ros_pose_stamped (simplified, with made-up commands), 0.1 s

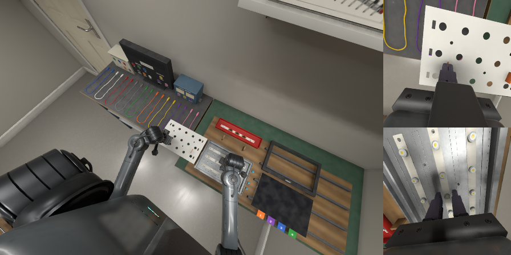R 375 -89 49, 0 1 -100, -100 -10 0, 25. L 305 281 105, 24 3 -97, 10 -100 0, 1. Base. Camera 206 32 869, 30 21 -93, 58 -82 0
right_pose: {position: {x: 0.3745, y: -0.0893, z: 0.0494}, orientation: {x: -0.740, y: 0.672, z: 0.002, w: 0.003}}
right_gripper: {position: 0.0247}
left_pose: {position: {x: 0.3049, y: 0.2811, z: 0.1054}, orientation: {x: -0.991, y: -0.048, z: -0.124, w: 0.008}}
left_gripper: {position: 0.0008}
base: {forward: 0.0000, left: 0.0000, turn_left: 0.000}

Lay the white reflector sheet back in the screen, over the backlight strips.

right_pose: {position: {x: 0.3778, y: -0.0956, z: 0.0734}, orientation: {x: -0.740, y: 0.672, z: 0.002, w: 0.003}}
left_pose: {position: {x: 0.3060, y: 0.2745, z: 0.1054}, orientation: {x: -0.991, y: -0.048, z: -0.124, w: 0.007}}
left_gripper: {position: 0.0000}
base: {forward: 0.0001, left: 0.0000, turn_left: 0.000}
